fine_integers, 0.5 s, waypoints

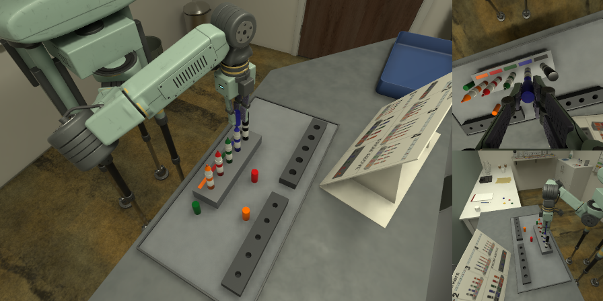R 571 123 188, 0 0 -100, 9 100 0, 18. Base. Camera 934 -261 707, -46 42 -78, 73 69 -5
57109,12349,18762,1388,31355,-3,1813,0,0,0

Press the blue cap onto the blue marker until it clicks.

56964,12307,14814,1392,31361,1,830,-16,-14,0
